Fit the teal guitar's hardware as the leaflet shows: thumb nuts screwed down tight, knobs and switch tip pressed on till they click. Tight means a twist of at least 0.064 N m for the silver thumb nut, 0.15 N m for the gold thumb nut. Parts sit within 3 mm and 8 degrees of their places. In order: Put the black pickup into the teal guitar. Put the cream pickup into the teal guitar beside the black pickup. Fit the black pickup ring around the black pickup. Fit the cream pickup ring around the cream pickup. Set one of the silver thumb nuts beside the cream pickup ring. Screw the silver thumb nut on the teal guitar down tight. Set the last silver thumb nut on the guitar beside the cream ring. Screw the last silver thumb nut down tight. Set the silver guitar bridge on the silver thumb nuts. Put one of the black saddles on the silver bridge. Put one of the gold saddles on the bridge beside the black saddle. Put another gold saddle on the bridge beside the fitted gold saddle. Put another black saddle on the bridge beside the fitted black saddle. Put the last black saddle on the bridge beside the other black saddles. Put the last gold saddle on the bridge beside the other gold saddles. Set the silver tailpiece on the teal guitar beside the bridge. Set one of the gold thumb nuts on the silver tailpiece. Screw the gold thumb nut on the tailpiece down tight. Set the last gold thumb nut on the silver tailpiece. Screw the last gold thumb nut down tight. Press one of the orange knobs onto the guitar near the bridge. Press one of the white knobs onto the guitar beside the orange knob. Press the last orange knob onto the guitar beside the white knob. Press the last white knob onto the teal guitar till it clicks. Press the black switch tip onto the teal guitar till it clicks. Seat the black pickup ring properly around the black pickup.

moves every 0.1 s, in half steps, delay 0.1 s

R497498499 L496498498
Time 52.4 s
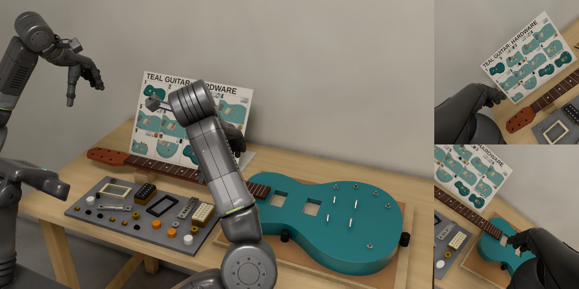C531 R497634451500600500545500589096t515488623i521606624m504606625r487607622l472604602e512645385 L410620518500600500455500411096t515512623i521394624m504394625r487393622l472396602e352633482

L485500491e482500502
L467504478e456496505
R496496498 L443506463e425498505
L426510450e404500502
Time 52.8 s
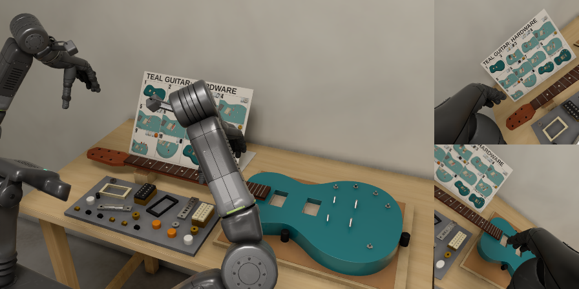C531 R497635451499600500545501589096t515488623i521606624m504606625r487607622l472604602e512645385 L406621515500600500455500411096t515512623i521394624m504394625r487393622l472396602e348633482

L413514441e392502495
L405516437e389504485
L404518435e391506477
L404518435e395508469
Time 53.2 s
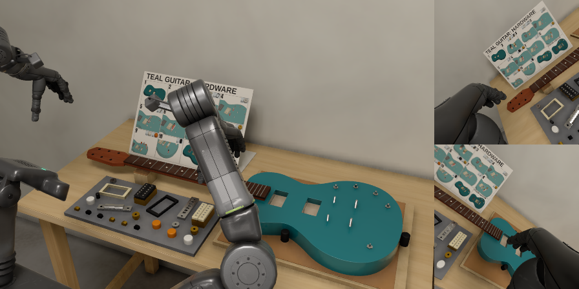C531 R497634451500600500545500589096t515488623i521606624m504606625r487607622l472604602e512645385 L389624503500600501455501410096t515512623i521394624m504394625r487393622l472396602e327633481

L406514434e401508463
L403514433e404512457
L405514432e408514452
L427514449e430516461
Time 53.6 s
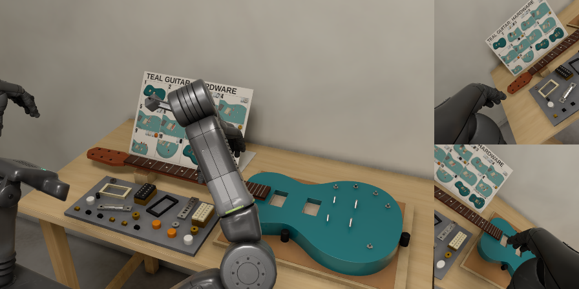C531 R497634451500600500545500589096t515488623i521606624m504606625r487607622l472604602e512645385 L372628492500600501455500411096t515512623i521394624m504394625r487393622l472396602e306635474

L462506474
hold
L502498499
hold
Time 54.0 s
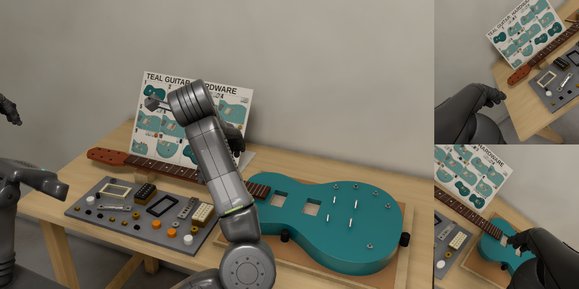C531 R497634451500600500545500589096t515488623i521606624m504606625r487607622l472604602e512645385 L363630486500600500455500411096t515512623i521394624m504394625r487393622l472396602e296637469

hold
hold
hold
hold
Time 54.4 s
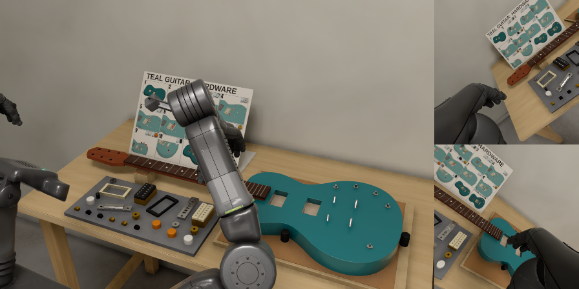C531 R497634451500600500545500589096t515488623i521606624m504606625r487607622l472604602e512645385 L362630485500600500455500411096t515512623i521394624m504394625r487393622l472396602e296637469

L501496497
hold
L498498497501500497500
hold
L499498498
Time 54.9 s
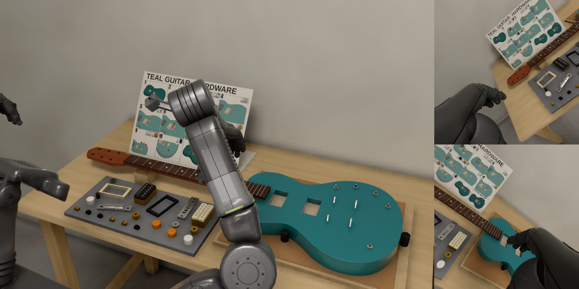C531 R497634451500600500545500589096t515488623i521606624m504606625r487607622l472604602e512645385 L363630485501600500455500411096t515512623i521394624m504394625r487393622l472396602e296637469

hold
R499498498
R495500503502498503500
R490502506504498507500
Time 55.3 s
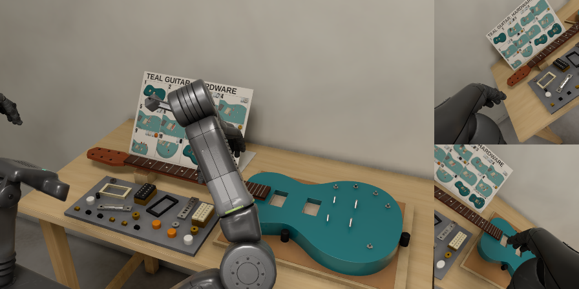C531 R497634451500600500545500589096t515488623i521606624m504606625r487607622l472604602e512645385 L363630485501600500455500411096t515512623i521394624m504394625r487393622l472396602e296637469

R485506510507496512500e505508497
R478508514510494515500e507510493
R473508517511494521500e508514495
R467506519512494526500e508514495
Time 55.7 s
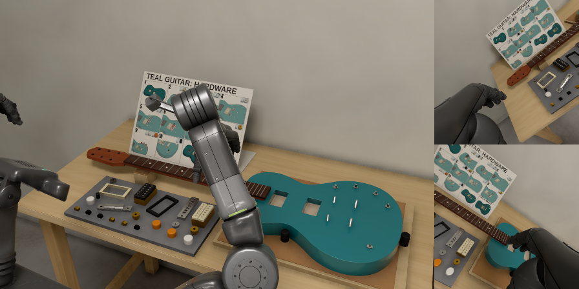C531 R494636454492600504542500591096t515488623i521606624m504606625r487607622l472604602e513646384 L363630485501600500455500411096t515512623i521394624m504394625r487393622l472396602e296637469

R461508520513492532500e510518494
R455506522514492536500e511522495
R448502519515492543500e514528491
R441496516515492550500e513526487
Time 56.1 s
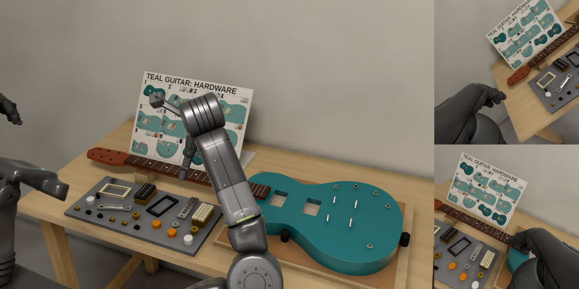C531 R484637459468594513537500593096t515488623i521606624m504606625r487607622l472604602e515650383 L363630485501600500455500411096t515512623i521394624m504394625r487393622l472396602e296637469

R439492512513492558500e514526484
R436484507510494565500e514530481
R437474502509494570500e514532481
R440466498504496578500e514534484
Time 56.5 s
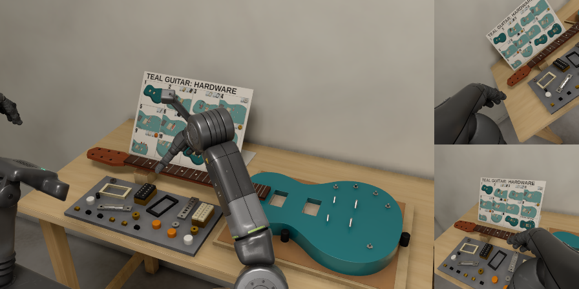C531 R470635462433572517531506595096t515488623i521606624m504606625r487607622l472604602e518655380 L363630485501600500455500411096t515512623i521394624m504394625r487393622l472396602e296637468

R446454494501496584500e513534480
R458444489496498590500e513536480
R470434486487498598500e512536478
R487424487479498608500e510528475
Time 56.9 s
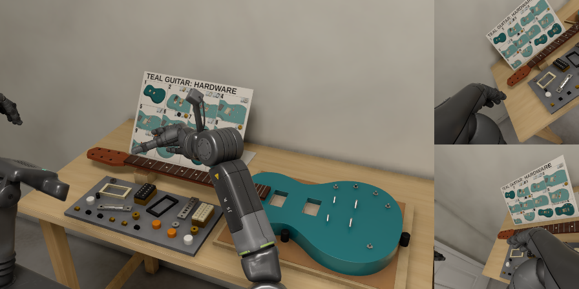C531 R459623461404522516521523595096t515488623i521606624m504606625r487607622l472604602e520661376 L363630485501600500455500411096t515512623i521394624m504394625r487393622l472396602e296637469

R505418490468498617500e508524469
R521420496456496620500e506516472
R534430502446492617500e503508479
R543440508443488612500e503504482
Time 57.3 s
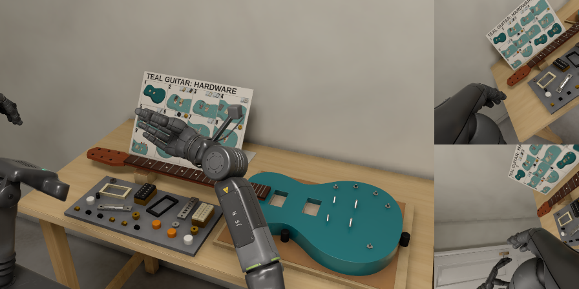C531 R461605460416449518488551585096t515488623i521606624m504606625r487607622l472604602e522666371 L363630485501600500455500411096t515512623i521394624m504394625r487393622l472396602e296637469

R550452511441484613500e503500482
R559462515441482616500
R569468515441478620500
R578470515444472628500
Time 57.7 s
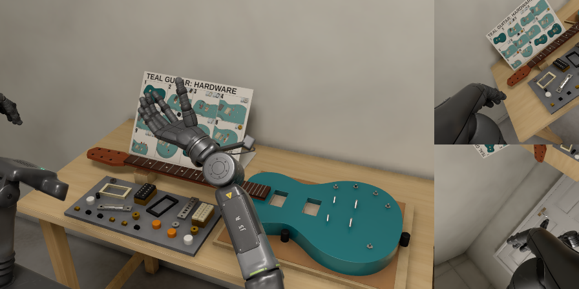C531 R474594464472414542435550558096t515488623i521606624m504606625r487607622l472604602e522666367 L363630485501600500455500411096t515512623i521394624m504394625r487393622l472396602e296637468

R580472511452472630500
R577476501461472624500
R569484497465474617500
R561498495466474611500e501504497
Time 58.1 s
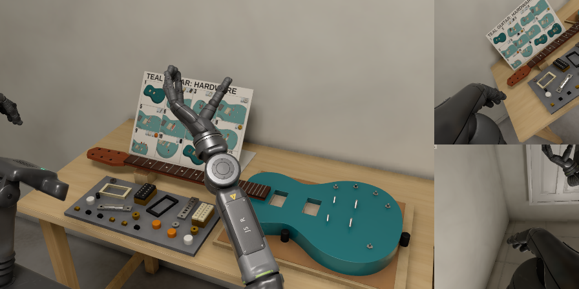C531 R491590467527431567407498536096t515488623i521606624m504606625r487607622l472604602e522666364 L363630485501600500455500411096t515512623i521394624m504394625r487393622l472396602e296637469

R547512496466474607500e501506502
R534532497462472605500e502508503
R518544495459474599500e500506500
R508562490454480595500
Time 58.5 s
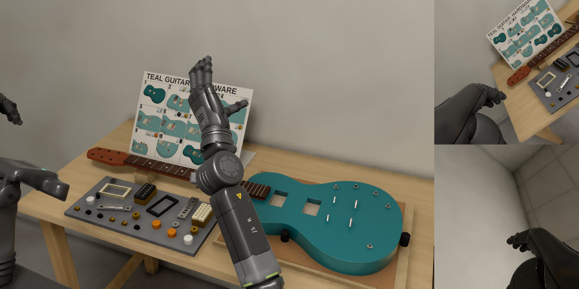C531 R503596467547489588431433528096t515488623i521606624m504606625r487607622l472604602e522667364 L363630485501600500455500411096t515512623i521394624m504394625r487393622l472396602e296637469

R505578485449488587500
R504588476447498574500
R506596468447508562500
R508596460448514549500
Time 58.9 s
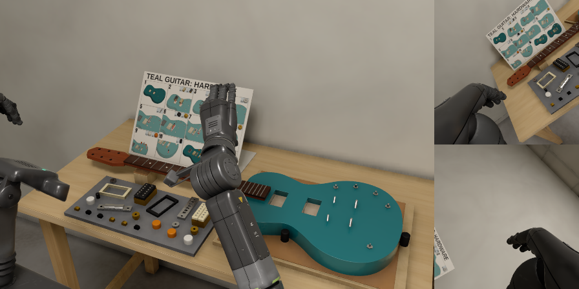C531 R504616464531544584475418552096t515488623i521606624m504606625r487607622l472604602e522667361 L363630485501600500455500411096t515512623i521394624m504394625r487393622l472396602e296637469

R509594451450518541500e495496470
R505590445453518537500
R504584438453520534500
R501578438455520531500
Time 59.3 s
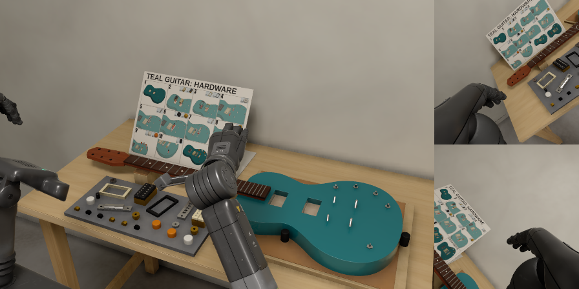C531 R505634455523574563502435576096t515488623i521606624m504606625r487607622l472604602e521667355 L363630485501600500455500411096t515512623i521394624m504394625r487393622l472396602e296637469

R500572436458520527500
R499564434460518523500e494498480
R497556436463518521500
R496548438467518519500
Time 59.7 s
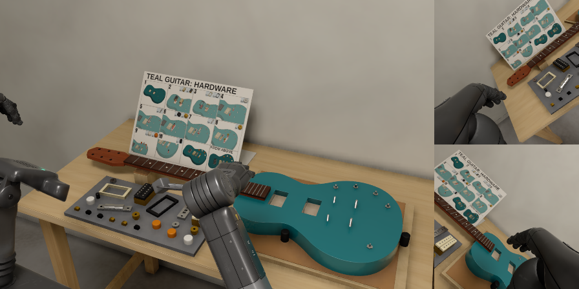C531 R505650441513592536524462589096t515488623i521606624m504606625r487607622l472604602e520668351 L363630485501600500455500411096t515512623i521394624m504394625r487393622l472396602e296637469

R494540442469516515500
R495534447473514513500
R493528452478512509500
R495524458479510508500
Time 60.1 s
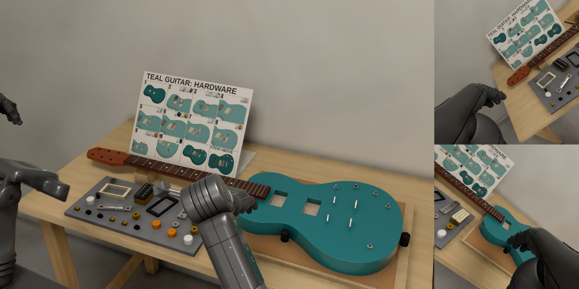C531 R504661427504599513539487591096t515488623i521606624m504606625r487607622l472604602e520669348 L363630485501600500455500411096t515512623i521394624m504394625r487393622l472396602e296637469

R496518464483508506500
R496512472487506506500
R496508479492506503500
R497502488494504502500e498496494
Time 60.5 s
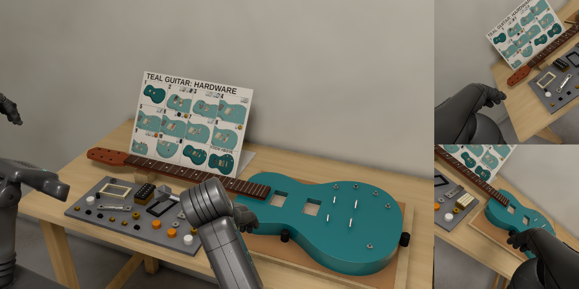C531 R503664420500600502544498590096t515488623i521606624m504606625r487607622l472604602e520670346 L363630485501600500455500411096t515512623i521394624m504394625r487393622l472396602e296637469

R498500494
hold
hold
hold
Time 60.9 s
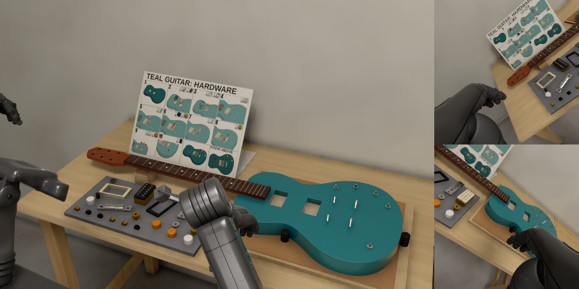C531 R503665419500600500545500589096t515488623i521606624m504606625r487607622l472604602e519669346 L363630485501600500455500411096t515512623i521394624m504394625r487393622l472396602e296637469

hold
hold
hold
R496496498
hold
R496496498
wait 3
B502495506
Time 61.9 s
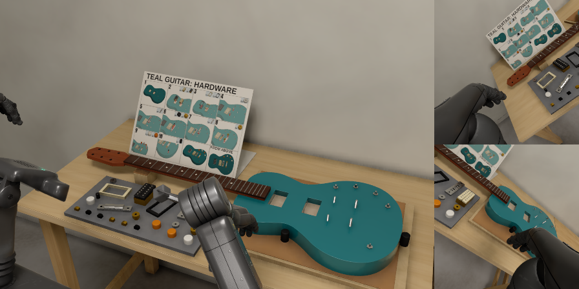C531 R502665419500600500545500589096t515488623i521606624m504606625r487607622l472604602e519669346 L363630485501600500455500411096t515512623i521394624m504394625r487393622l472396602e296637469

B507485518
B514473534
B521462549
B526453560
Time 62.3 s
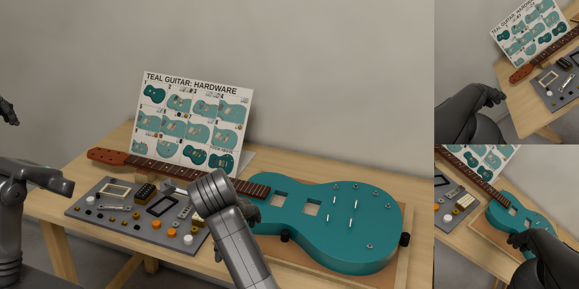C531 R505664424500600500540500591096t515488623i521606624m504606625r487607622l472604602e526669353 L362630484502600500460501408096t515512623i521394624m504394625r487393622l472396602e298637464

B529447568
B532444572
B532445572
B530447569
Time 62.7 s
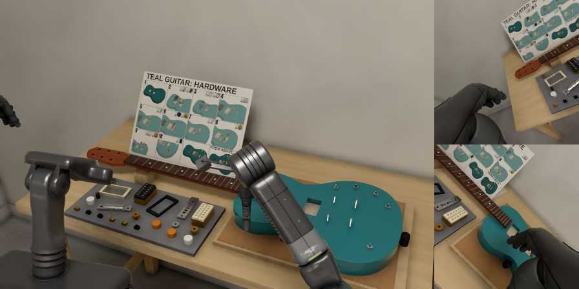C531 R518665449500600500522500597096t515488623i521606624m504606625r487607622l472604602e551669383 L366630481501600500478501402096t515512623i521394624m504394625r487393622l472396602e305637449

B527452563
B522459553
B516470539
B509482524
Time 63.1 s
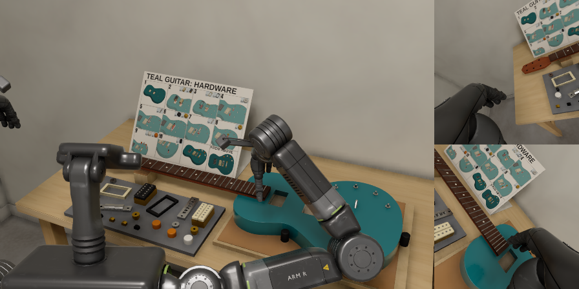C531 R524665478500600499503501600096t515488623i521606624m504606625r487607622l472604602e569669416 L370630479501600500498500400096t515512623i521394624m504394625r487393622l472396602e315637436

B504493509
hold
hold
hold
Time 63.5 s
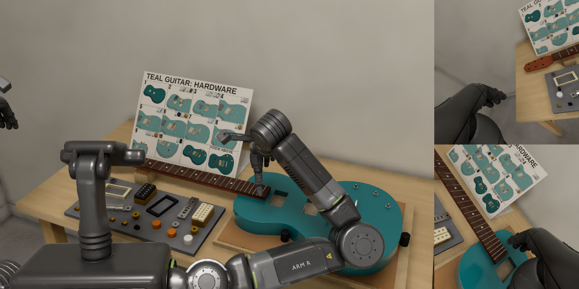C531 R524664481500600500500500600096t515488623i521606624m504606625r487607622l472604602e572669425 L369630478501600501500501400096t515512623i521394624m504394625r487393622l472396602e317637433

hold
hold
hold
hold
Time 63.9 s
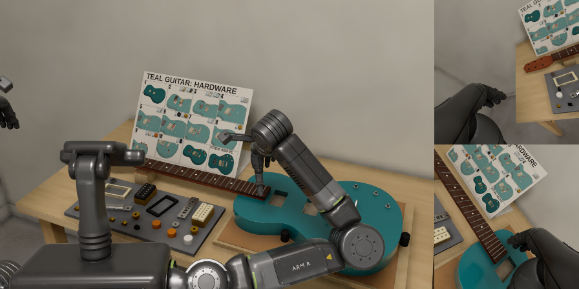C531 R524665482500600500500500600096t515488623i521606624m504606625r487607622l472604602e572669424 L369630478501600500500500400096t515512623i521394624m504394625r487393622l472396602e317637433

R500496496 L498496496
R500486496e498494502 L499486494e500490498
R499470494502500500500e498480502 L499472492502500500500e500476496
R497454492e498464498 L501456490e499460492
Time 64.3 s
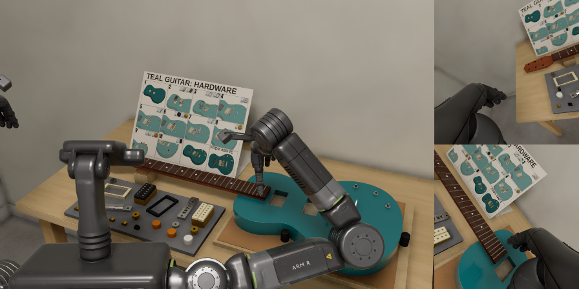C531 R524663481500600500500500600096t515488623i521606624m504606625r487607622l472604602e572669424 L369628478501600501500501400096t515512623i521394624m504394625r487393622l472396602e318636433

R499446492502500500500e498454496 L499448490502500500500e501452494
R499440494e494450503 L499440492e506448499
R500440498e494450505 L498440498e508450501
R500452500e496454498 L498450500e506456499
